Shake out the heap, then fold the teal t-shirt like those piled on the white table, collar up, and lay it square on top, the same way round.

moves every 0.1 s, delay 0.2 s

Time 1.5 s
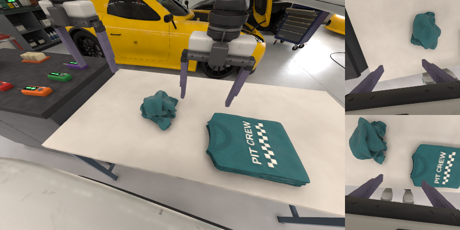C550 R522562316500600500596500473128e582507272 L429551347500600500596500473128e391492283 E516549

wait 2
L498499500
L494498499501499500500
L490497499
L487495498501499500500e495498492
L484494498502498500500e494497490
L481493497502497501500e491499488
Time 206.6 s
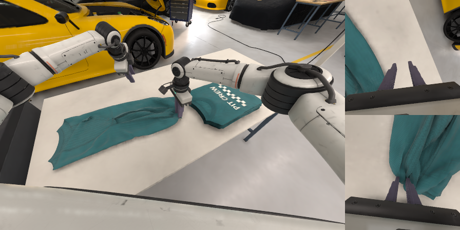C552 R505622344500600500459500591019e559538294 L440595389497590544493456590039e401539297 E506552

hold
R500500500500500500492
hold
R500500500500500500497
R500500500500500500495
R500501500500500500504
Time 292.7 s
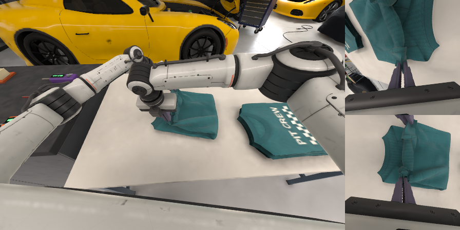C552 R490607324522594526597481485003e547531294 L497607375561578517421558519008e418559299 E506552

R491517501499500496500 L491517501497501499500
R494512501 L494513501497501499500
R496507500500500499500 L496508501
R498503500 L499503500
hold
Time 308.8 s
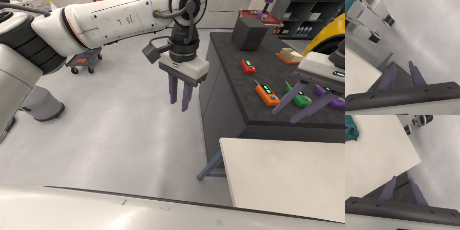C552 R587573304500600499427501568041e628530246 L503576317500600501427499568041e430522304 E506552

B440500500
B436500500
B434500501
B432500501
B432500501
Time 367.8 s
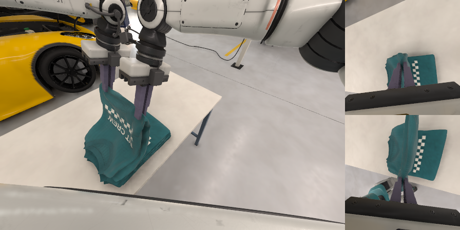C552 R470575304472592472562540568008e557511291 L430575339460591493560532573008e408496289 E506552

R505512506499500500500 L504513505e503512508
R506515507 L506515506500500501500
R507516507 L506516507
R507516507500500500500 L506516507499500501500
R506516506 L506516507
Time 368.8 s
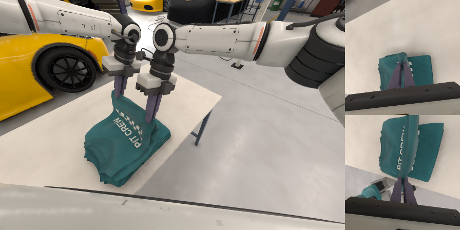C552 R475591310472591470561541568008e559521293 L436591345458591492559534573008e416507298 E506552

R505516506 L505516506499500501500e507519508
R505516506499500500500 L506517506
R506516507 L506517507500501501500
R506517506499500501500 L506517507499501501500
R506517506 L505517506499500502500
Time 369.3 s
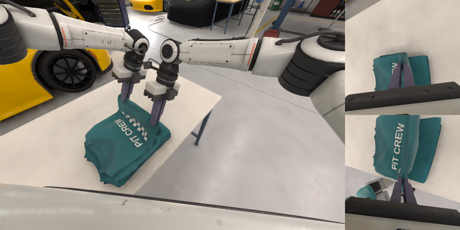C552 R478600314471590469560543568008e559527294 L439600348457590491558536573008e421516302 E506552

R506517507499501500500 L505517506
R506517507499500500500 L506516506499500501500
R505517506 L506516507499500501500
R505516506499500501500 L506517507499500502500
R506516507 L505517506
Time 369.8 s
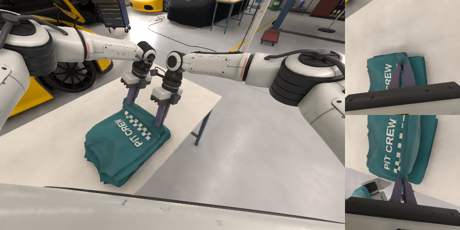C552 R482609317470590467560544567008e559534294 L442609352455588489557538572008e430524305 E506552

R506517506 L505516506499500501500
R504515505499500500500e494507500 L505515506499500501500
R504514505 L505514505499500501500
R503510504500500501500 L503511504499500501500
R502507502 L502507502
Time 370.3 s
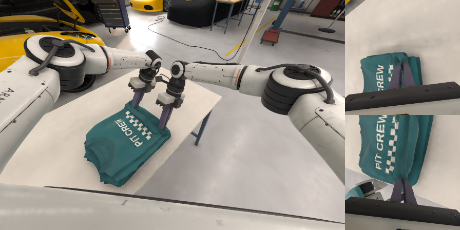C552 R484618321470589465559546566008e557540294 L445618355453587487556541572008e439534305 E506552

R501504501 L501504501
hold
hold
hold
hold
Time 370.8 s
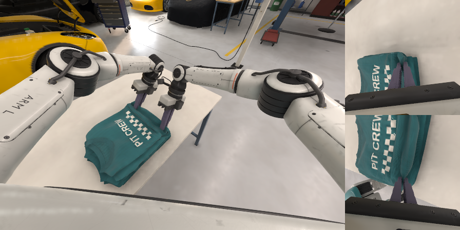C552 R485621322469589465559547566008e558541294 L446621356452587486556542571008e441536305 E506552

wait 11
R501500502499500500500 L500500502499500501500
R502500503498500501500 L501500503
R503500503497500502500 L502500503499500501500
R503500503 L502499503499500502500
R502499503498500501500 L502499503498500502500
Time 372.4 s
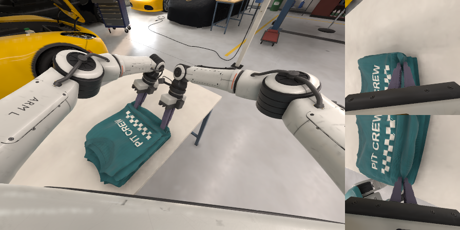C552 R486620322467587463558549565008e557542294 L446620357451586485555544571008e444538305 E506552

R502499503498500501500 L502500503
hold
hold
hold
R500500500 L500499500
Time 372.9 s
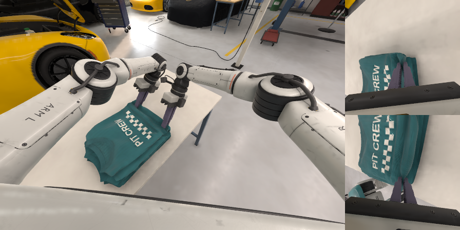C552 R487620323466586461557552564008e556544294 L447620358450585483554546570008e450542304 E506552

R500499500500500501515 L500498500500500500515
R500498500 L500498500
R500497500501500500528 L500497500499500501527
R500497500 L500497500
R500497500500500500515 L501497500500500500530
R500497501
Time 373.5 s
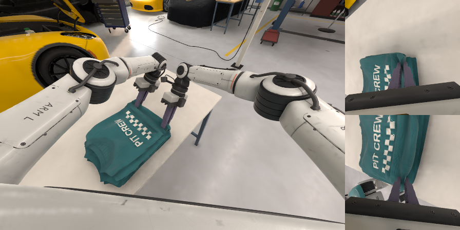C552 R487619323466586462557551564034e557543294 L447619358449584483554547570014e451542304 E506552

L500498501
L501499500
hold
hold
hold
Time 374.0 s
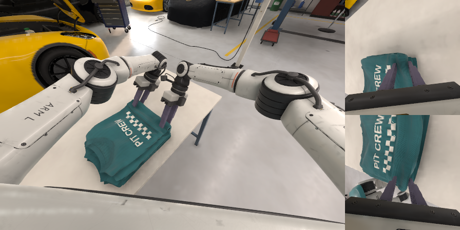C552 R487618324466586461557552564039e557542294 L447618358450585483554546570038e450541304 E506552

R501498500 L500498501
R502495501 L501495502
R503491503 L503492503
R503488504 L504489504
R504486505 L504487504
R504485505 L504485504501500500503
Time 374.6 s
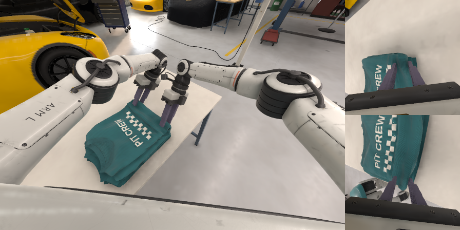C552 R488615324466586461557552564039e557541294 L448615359450585483554546570038e454541303 E506552

R504484504501501499500 L503484505502500500500
R503484504503501498503 L503484505503500499504
R504484504504500498500e507484501 L504484504503501499500
R503485504503500499504 L503484504504501500500
R503486503503500499500 L503486503503501500500
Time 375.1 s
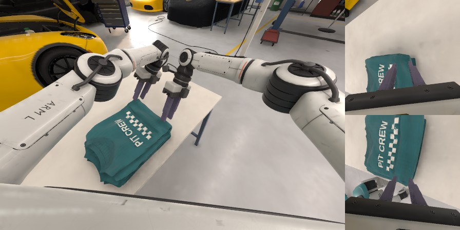C552 R489607327467587464559549565039e560535294 L450607362450586486555544572042e452535304 E506552

R503487502503500499500 L502487502503501499500
R502490502502500499500 L502490501
R501493502 L501493501
R500497501 L501498501500500500500
R500500500500500500500
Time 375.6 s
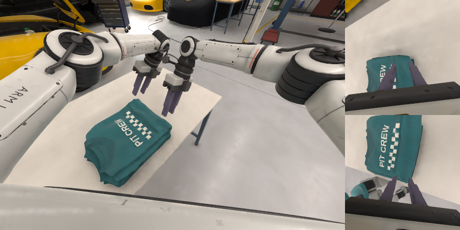C552 R491600328469590469559544567043e562530294 L451600363451587491556539573042e448528304 E506552

hold
hold
R500500500 L500500500
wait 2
R503497499501500500506 L501497498501500499506
R506494498501501499516 L503493497502501499517
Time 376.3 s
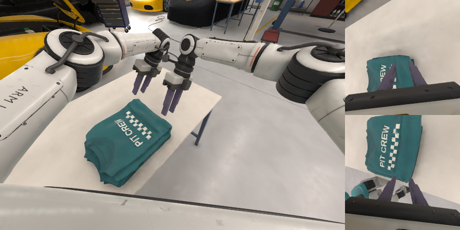C552 R491600328469590469560544567043e562530294 L451600363451587491556539573042e449528304 E506552

R511489496502501498500e514485497 L506487495502501498500
R514485495503501498530 L508484493502501498530
R517482495503501498500 L510481492503502497500
R518481494502501498513 L511479491503502497519
R519480494503501497500 L511478491503502497500
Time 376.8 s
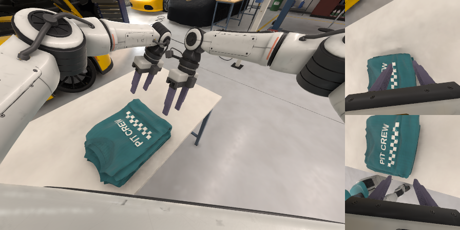C552 R497593326471592473562539568073e570523292 L455593360454588496559534573072e441519304 E506552

R519480493503502497513 L511478491503502497513
R519480493503502497500 L510478491503502497500
R519480493503501497514 L511478490503502497514e492480493
R520480494502501498500e516482489 L511479491502502496500e493480493
R519480494502501498510e515483489 L511479491502502497510
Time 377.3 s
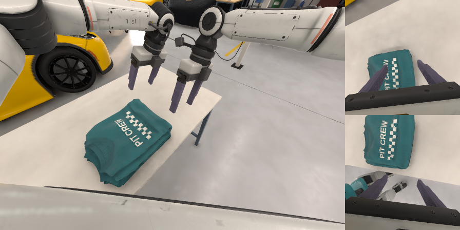C552 R508582323475595480566532568113e582514287 L461580355458591504564526572113e435507301 E506552

R517482494503501497500 L510480492503502497500
R515484495503501497505 L508482492503502497505
R512487496 L506487494
R508492497 L505492496501500499500
R504497499500500499500 L503496499
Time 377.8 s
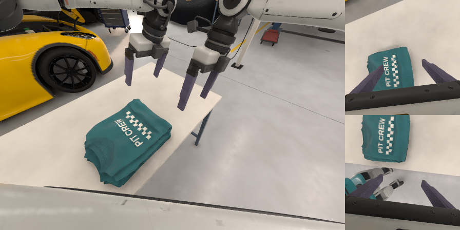C552 R516573320478597485568526568128e589507282 L466571351464593510568519571128e432500298 E506552

hold
hold
hold
hold
hold
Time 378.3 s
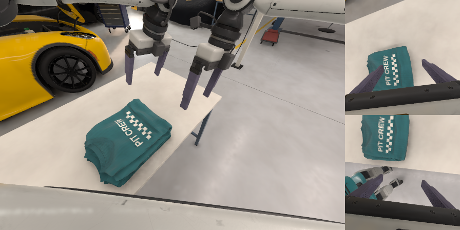C552 R517572320479597486569525568128e589506281 L466570350464593510568518571128e432499297 E506552

R500500500
hold
hold
hold
hold
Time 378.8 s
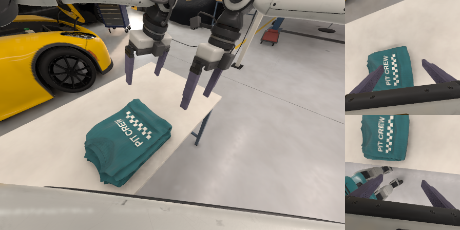C552 R517572320479597485569525568128e589506281 L466570351464593510568518571128e432499297 E506552

hold
hold
hold
hold
hold
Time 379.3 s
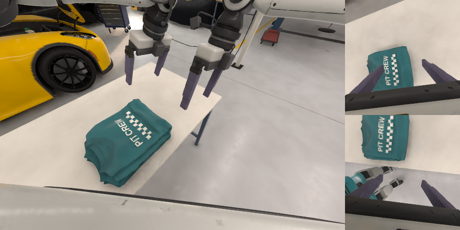C552 R517572320479597485569525568128e589506281 L466570351464593510568518571128e432499297 E506552

done
